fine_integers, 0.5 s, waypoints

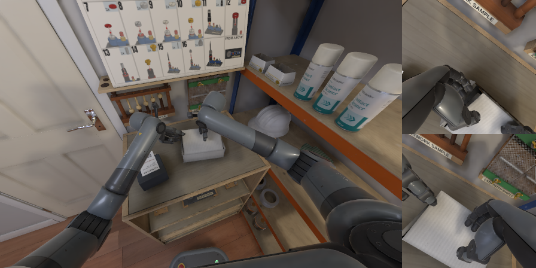R 602 -81 136, -26 4 -97, 97 3 -26, 43, tips 17 16 124, 26 76 125, 6 75 124, -13 41 67. L 623 38 121, 10 -88 -47, -36 -47 80, 42, tips 16 -19 123, 26 -79 124, 6 -76 124, -13 -40 63. Base. Head -7 47. Camera 129 -9 653, 68 -8 -73, -12 -99 0
60224,-8092,13641,-20408,-20868,2271,4303,1678,1560,12373,2616,7572,12460,560,7453,12440,-1314,4063,6690,62332,3789,12147,20527,-3234,3372,4239,1645,-1883,12324,2649,-7913,12445,560,-7630,12386,-1320,-4046,6305,0,0,0,-1212,8193

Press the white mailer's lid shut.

61706,-8034,11157,-20217,-20651,2631,3997,1681,1938,12371,2637,7495,12462,560,7536,12466,-1314,3963,6690,61442,10748,16391,20217,-4278,2045,4010,1650,-1839,12341,2653,-7461,12452,560,-7595,12461,-1343,-4046,6507,-10,0,-7,-1242,8171
